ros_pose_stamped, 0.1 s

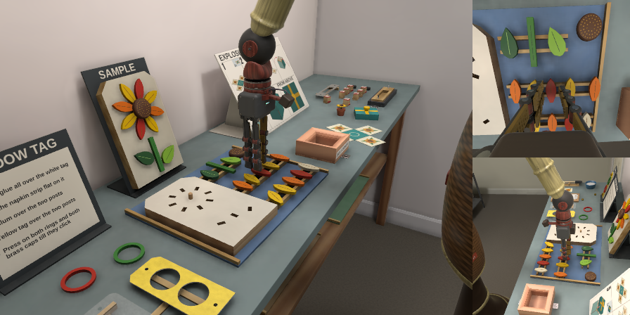R 600 169 59, 0 0 -100, 14 -99 0, 31. Camera 68 814 465, 62 -66 -43, -74 -68 -3
pose: {position: {x: 0.6001, y: 0.1692, z: 0.0590}, orientation: {x: 0.998, y: 0.070, z: -0.002, w: 0.002}}
gripper: {position: 0.0310}

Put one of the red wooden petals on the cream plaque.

pose: {position: {x: 0.5999, y: 0.1700, z: 0.0451}, orientation: {x: 0.998, y: 0.070, z: -0.003, w: 0.002}}
gripper: {position: 0.0149}
